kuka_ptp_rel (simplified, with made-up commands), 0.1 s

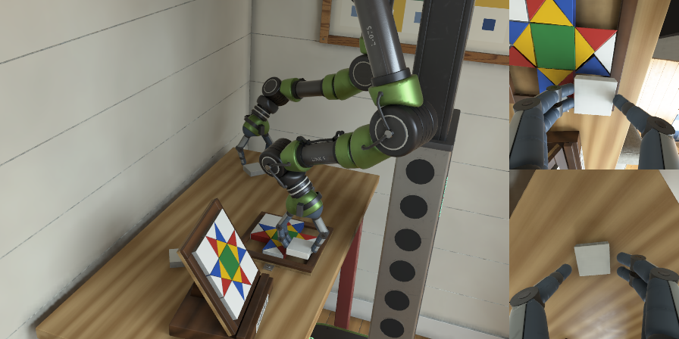R joints 15 -7 81 42 -61 99, 425 -248 49, 0 0 -100, -66 -75 0, 65, tips 0 -42 146, 12 41 147, -12 41 147. L joints -20 -33 100 13 -105 19, 130 179 56, 0 1 -100, -100 0 0, 53, tips 0 35 145, 12 -35 147, -12 -35 147. Torso joints 841. Base. Camera -176 1320 846, 32 -84 -45, -93 -37 3

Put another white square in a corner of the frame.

R: PTP_REL {A1 -0.04, A2 0.46, A3 -1.55, A4 0.44, A5 0.83, A6 -0.83}
R: GRIP(66.0)
L: PTP_REL {A1 0.11, A2 0.26, A3 -0.79, A4 -0.10, A5 0.50, A6 -0.21}
L: GRIP(38.6)
